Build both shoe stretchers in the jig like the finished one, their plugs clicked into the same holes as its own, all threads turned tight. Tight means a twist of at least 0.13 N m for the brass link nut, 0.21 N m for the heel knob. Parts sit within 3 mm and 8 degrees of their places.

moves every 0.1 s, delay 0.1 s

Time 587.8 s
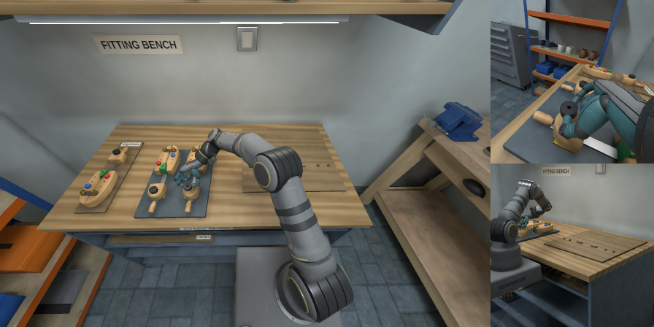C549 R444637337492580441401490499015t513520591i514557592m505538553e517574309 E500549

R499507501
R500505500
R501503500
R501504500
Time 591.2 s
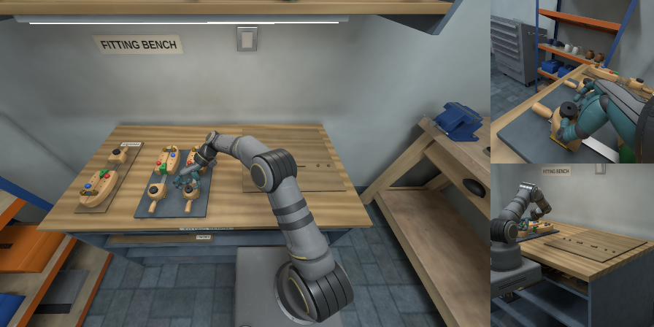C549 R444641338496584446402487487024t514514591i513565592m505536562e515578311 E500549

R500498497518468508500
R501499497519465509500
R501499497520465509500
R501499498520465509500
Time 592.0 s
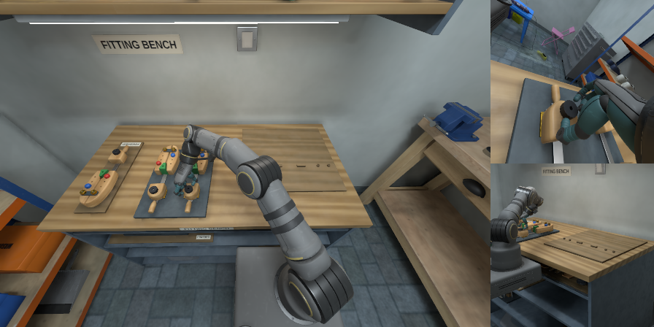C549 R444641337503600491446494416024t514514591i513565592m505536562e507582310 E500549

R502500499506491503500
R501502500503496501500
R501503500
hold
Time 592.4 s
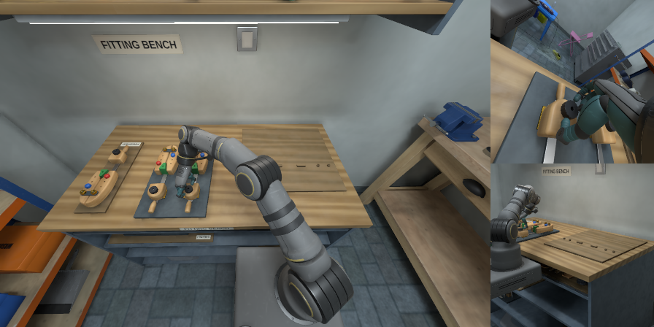C549 R444642337500600500459500409024t514514591i513565592m505536562e506580308 E500549

hold
hold
hold
Rt500504500i500495500
R501498500500501500500
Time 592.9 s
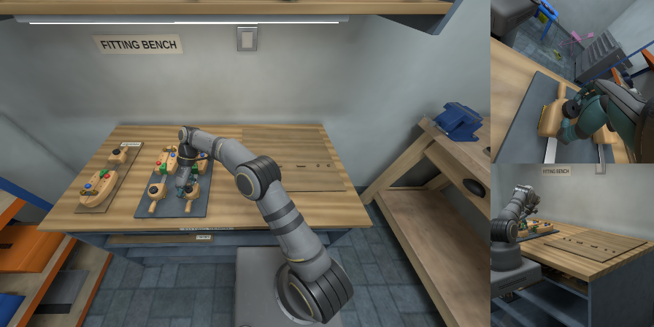C549 R444642337500600500459500409024t514514591i513565592m505536562e506581308 E500549

Ri501494500
R501499500500502500500t500502500i501494500
R501499500500503500500i501494500
R501499500500507500500t501502500i501495500
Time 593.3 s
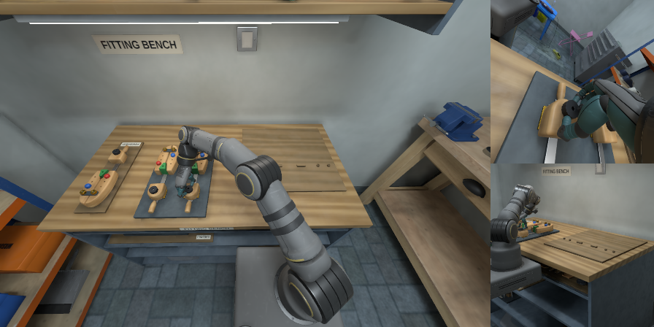C549 R444642337500600500458500409016t514518591i514557592m505536562e506580308 E500549

R501499501500524501500t500501500i500499499
R501500501500542500500t500502499i500496498
R501499501500555500500t500505498i501494497m500500498e524456475
R501499501500558500500t501507497i502491496m500500497
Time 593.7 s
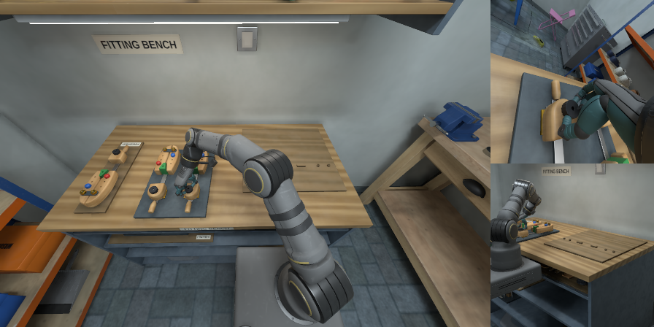C549 R444642337500600500429500429015t513519590i514556592m505536562e511573306 E500549

R502499501500559501500t501507498
R502499501500558500500t501508497i501490496m500500497
R502499500500558500500
R502500500500558500500m500500497
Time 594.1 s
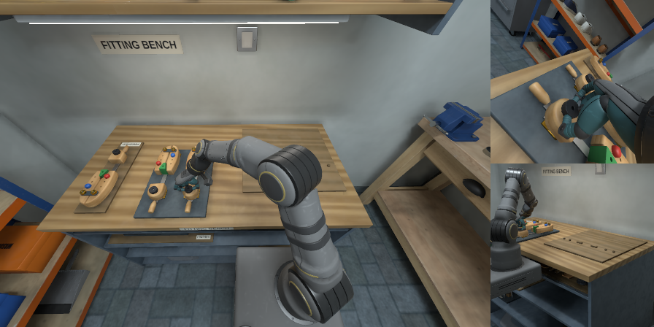C549 R444642338500600500400500496013t514520591i515556592m505536558e518560294 E500549

R502500500500553500500
R502500499500547500500
R501500499500543500500m500500498
R500500499500541500500
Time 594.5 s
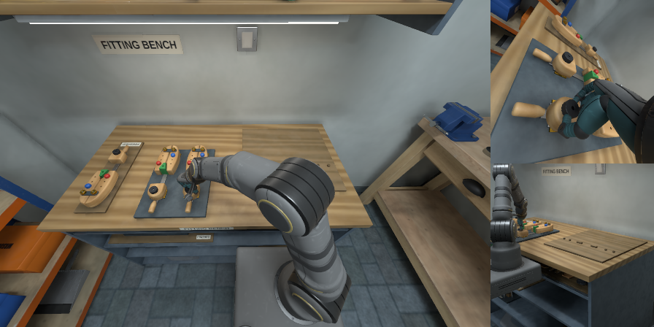C549 R445642338500600499418500558013t515521591i514556592m505536556e516554281 E500549

R500500499500541500500e467508458
R500501499500544499500m500501498
R500500500501550499500
R500499500501555498500e454535458
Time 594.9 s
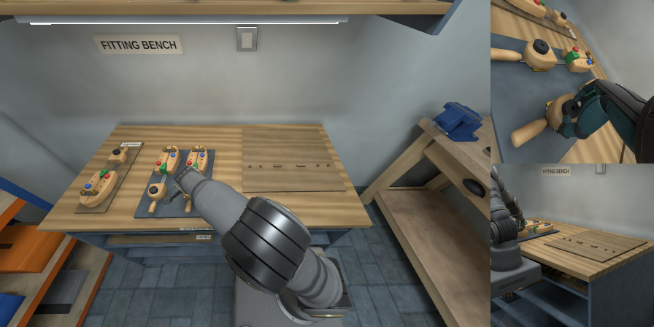C549 R445643338499600498460501592013t514521591i514556592m505537553e505556266 E500549

R500499500501558499500
R500499499501559499500
R500499499501559499500
R500499499500559499500
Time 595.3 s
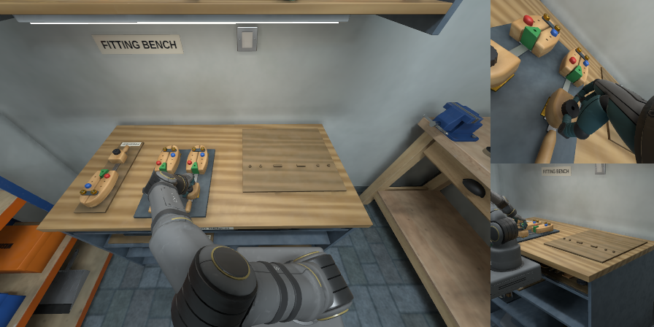C549 R445642338499600499531501595014t514521591i514556592m505537553e489569255 E500549

R500499499500559499500
R500500499500550499500
R501500499500530498500
hold
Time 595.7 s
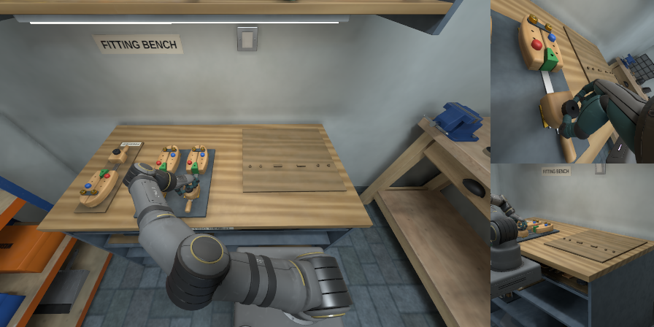C549 R445642338499600501584500554014t514521591i514556592m505537553e480584263 E500549

hold
hold
R500499500t500506498i502491497
R500499500500499500500t500502499i501496499
R500499500500498501500t500499500i500501500
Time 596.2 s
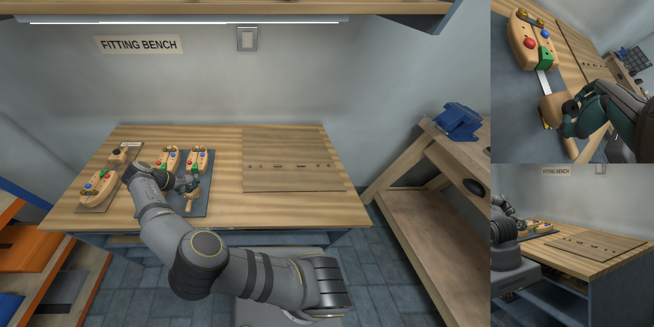C549 R445642337500600500587500550014t514521591i514556592m505537553e479586266 E500549

R500499501500493501500t500498500
R500499501500477500500i499502500
R501500501500458500500t500497500i500502500
R501499501500445500500t499495500i499506499m500500501
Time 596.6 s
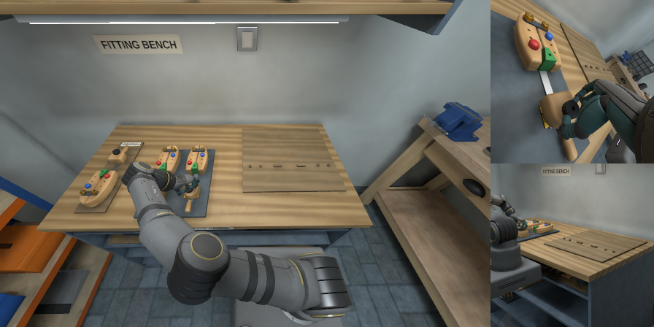C549 R445642338500600500581500559016t514519591i514558593m505537553e479584264 E500549

R501499501500441500500t499497500i499506499m500499505
R501500501500441500500i499503499m500498506
R501500501500441500500m500499506
R501501501500441500500i500499500m500500505
